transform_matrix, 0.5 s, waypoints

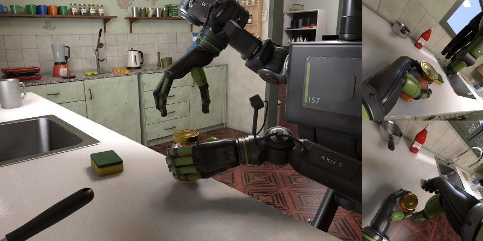R 489 -135 177, -3 -2 -100, 85 -53 -1, 78, tips 15 0 125, 21 93 126, 4 93 126, -12 94 122, -27 93 108. L 499 -145 78, 18 -96 -21, -98 -18 -2, 50, tips 15 -9 124, 20 -73 125, 4 -74 125, -13 -78 122, -29 -81 109. Camera 915 408 333, -59 -77 -26, -79 61 -2
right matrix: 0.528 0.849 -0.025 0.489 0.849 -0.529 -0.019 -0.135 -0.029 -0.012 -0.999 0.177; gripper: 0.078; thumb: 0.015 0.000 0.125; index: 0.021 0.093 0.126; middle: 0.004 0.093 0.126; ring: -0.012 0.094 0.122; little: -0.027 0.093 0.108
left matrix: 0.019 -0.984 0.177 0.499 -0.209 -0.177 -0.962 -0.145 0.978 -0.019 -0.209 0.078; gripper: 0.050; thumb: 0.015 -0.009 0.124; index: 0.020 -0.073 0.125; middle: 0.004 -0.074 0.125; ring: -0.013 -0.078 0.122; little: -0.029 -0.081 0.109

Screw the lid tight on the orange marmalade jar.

right matrix: 0.524 0.851 -0.028 0.475 0.851 -0.525 -0.021 -0.168 -0.033 -0.013 -0.999 0.231; gripper: 0.079; little: -0.027 0.094 0.107
left matrix: 0.012 -0.984 0.180 0.507 -0.227 -0.178 -0.958 -0.145 0.974 -0.030 -0.225 0.061; gripper: 0.034; thumb: 0.016 -0.042 0.120; index: 0.020 -0.051 0.119; middle: 0.004 -0.062 0.121; ring: -0.013 -0.072 0.120; little: -0.028 -0.077 0.109
